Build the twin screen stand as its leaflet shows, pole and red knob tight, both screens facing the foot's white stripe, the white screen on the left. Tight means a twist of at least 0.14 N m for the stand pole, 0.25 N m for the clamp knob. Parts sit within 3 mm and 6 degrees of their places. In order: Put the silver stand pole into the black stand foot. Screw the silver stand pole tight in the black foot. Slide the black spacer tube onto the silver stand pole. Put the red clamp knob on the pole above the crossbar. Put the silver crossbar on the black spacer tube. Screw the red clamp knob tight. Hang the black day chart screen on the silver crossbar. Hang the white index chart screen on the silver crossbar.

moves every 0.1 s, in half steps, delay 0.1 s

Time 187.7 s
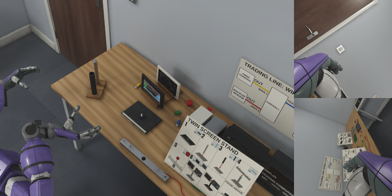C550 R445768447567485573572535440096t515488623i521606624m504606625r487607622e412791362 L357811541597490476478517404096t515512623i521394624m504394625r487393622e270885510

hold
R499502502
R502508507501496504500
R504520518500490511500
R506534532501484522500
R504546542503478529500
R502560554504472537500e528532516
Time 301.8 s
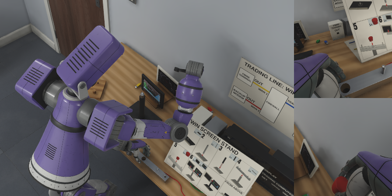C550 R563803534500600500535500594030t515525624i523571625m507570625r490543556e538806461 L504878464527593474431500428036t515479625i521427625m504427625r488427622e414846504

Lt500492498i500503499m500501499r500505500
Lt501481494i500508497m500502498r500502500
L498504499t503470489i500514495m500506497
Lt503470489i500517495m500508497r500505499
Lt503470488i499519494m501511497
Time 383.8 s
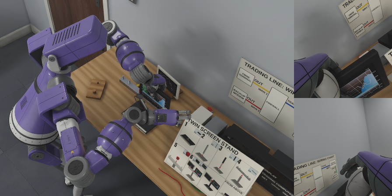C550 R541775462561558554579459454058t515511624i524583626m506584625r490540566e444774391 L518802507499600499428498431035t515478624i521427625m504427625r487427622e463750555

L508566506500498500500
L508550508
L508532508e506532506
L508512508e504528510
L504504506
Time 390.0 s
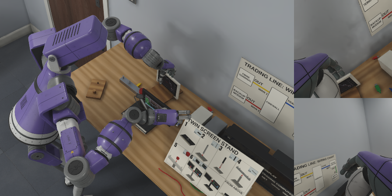C550 R541774462561558554579459454058t515511624i524583626m506584625r490540566e444774391 L533812550499600499426499433066t515494624i521413626m504412625r487412622e459764587

L523548594502504498500
L521552592
L521554588500504500500e482526534
L521558586e480526530
L520560578500504498500e486530522
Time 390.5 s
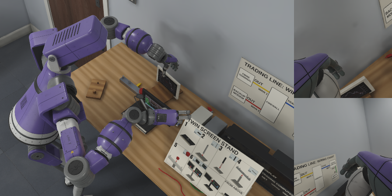C550 R541774462561558554579459454058t515511624i524583626m506584625r490540566e444774391 L539825573499600500423499436066t515494624i521413626m504412625r487412622e455771597

L516556570e488530516
L512550554
L510536538500502498500
L506526520
L502516512
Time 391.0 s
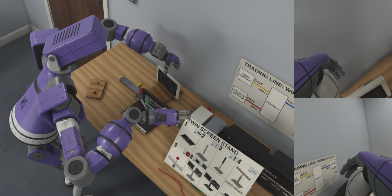C550 R541774462561558554579459454058t515511624i524583626m506584625r490540566e444774391 L542837588500600500422500437066t515494624i521413626m504412625r487412622e453778599

hold
L500502500
hold
hold
L500510500
L500522500t500497500i500502500m500503500r500503500
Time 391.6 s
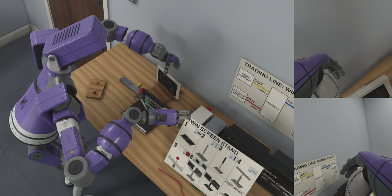C550 R541774462561558554579459454058t515511624i524583626m506584625r490540566e444774391 L543839588500600500422500437066t515494624i521413626m504412625r487412622e453779599

L500540500t500495500i500504500m500505500r500504500
L500552500t500499500i500499500m501500500
L500560500t500492500i500504500m500502500
L500562500t500499500i500502500
L500562500t500495500i500503500e506528484
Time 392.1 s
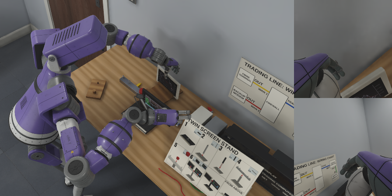C550 R541774462561558554579459454058t515511624i524583626m506584625r490540566e444774391 L543851588500600500422500437057t515488625i521416626m504415625r487416622e453786597

L500556500t501487498i500508499m500506499r500506500
L500542500t500496500i500505500m500505500r500505500
L500528500t500494500i500508500m500509500r500509500
Lm500511500r500507500
Li500505500m500505500
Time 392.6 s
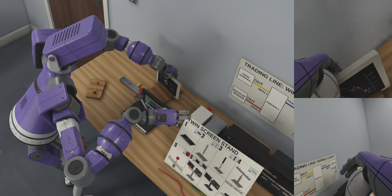C550 R541774462561558554579459454058t515511624i524583626m506584625r490540566e444774391 L543862588500600500422500437041t515480624i521425625m504424625r487424622e454790594

Lt500502500i500505500m500499500r500505500
L500500500t500492498i500504499m500502499r500505500
Lt502478495i499510498m501507499r500503499
Lt503466489i499516495m501510497r500505499
Lt503466489i499517495r501506498
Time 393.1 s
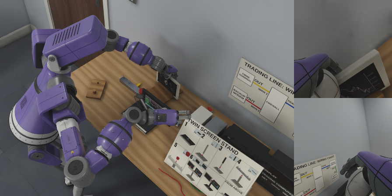C550 R541774462561558554579459454058t515511624i524583626m506584625r490540566e444774391 L543862588500600500422500437036t515479624i521428625m504428625r487428622e454790594

Li500519495m500511497
L500498500t503469490i500518495m500510497r501506499
L500490500t502471491i500516496r500505499
L500480500t502473492i499515497m500509498r500504499
L500460500t502475493i499514497m500508498
